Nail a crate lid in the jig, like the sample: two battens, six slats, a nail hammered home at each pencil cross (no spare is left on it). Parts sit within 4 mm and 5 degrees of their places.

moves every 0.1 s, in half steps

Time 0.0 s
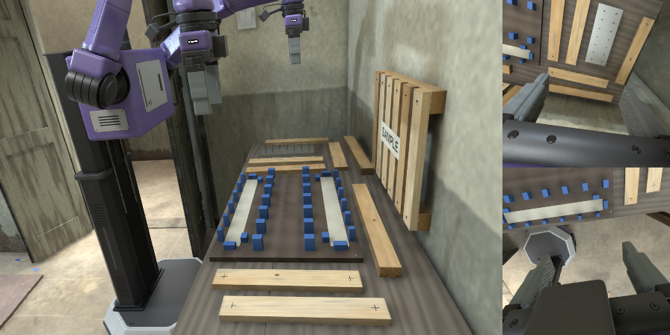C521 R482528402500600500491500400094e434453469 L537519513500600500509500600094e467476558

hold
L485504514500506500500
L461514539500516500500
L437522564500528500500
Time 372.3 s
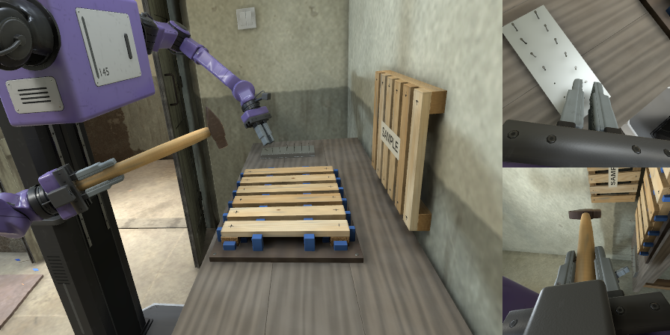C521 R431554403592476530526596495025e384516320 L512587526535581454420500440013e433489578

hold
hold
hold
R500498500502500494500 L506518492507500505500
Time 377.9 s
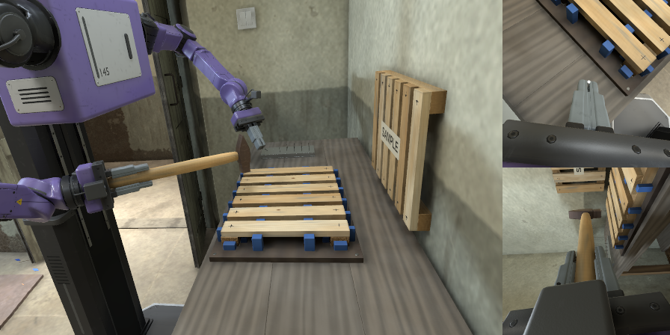C521 R443562411592500539505599487025e388516319 L504579491534575444414500448001e439492577

L455496363502512501500e557558476
L455498363502512501500e563566468
L457498364502512501500e566572460
L459498365501512498500
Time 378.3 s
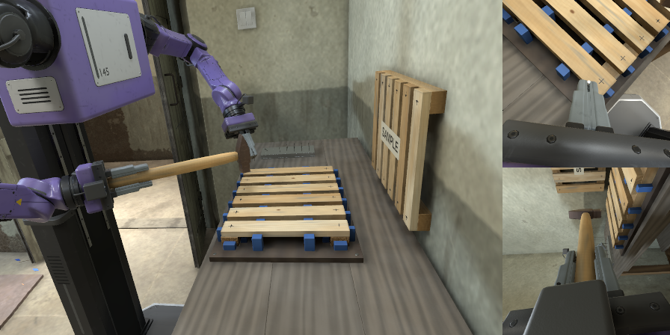C521 R443562411592500539505599487025e388516319 L497579469529576442411500454001e448502572

L457496364503512499500
L459498365503512499500
L464512369502512501500
L472526382502510501500
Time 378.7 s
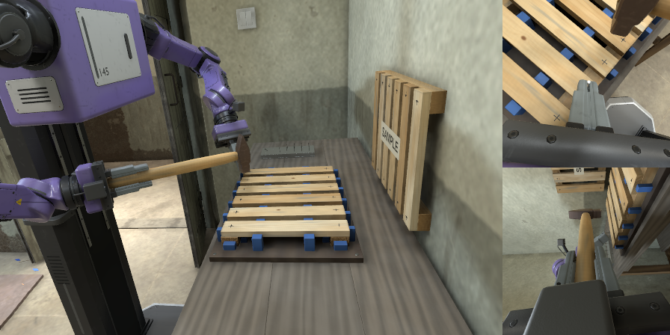C521 R443562411592500539505599487025e388516319 L491580448525577441408500460001e460514562

L481526417
L490516454
hold
hold
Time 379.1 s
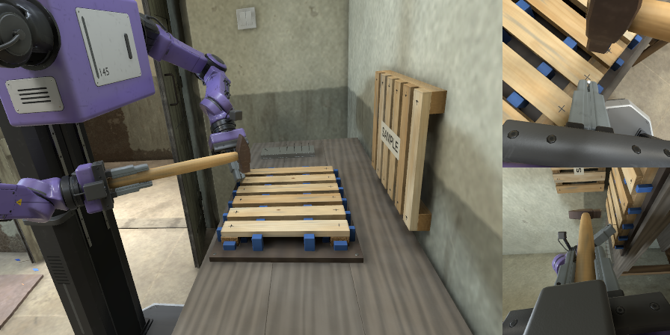C521 R443562411592500539505599487025e388516319 L489583440524577441407500462001e466520553

hold
hold
hold
L503504488508500503500e514510480
L509508477514500505500e529514461
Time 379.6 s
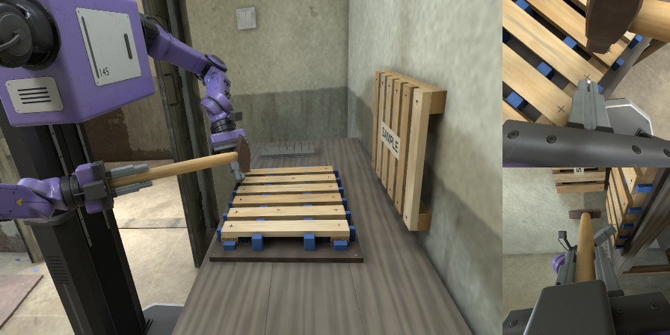C521 R443562411592500539505599487025e388516319 L489583440523578443407500462001e466521553

L510510475514500505500
L507508483
L502510494
L498508499
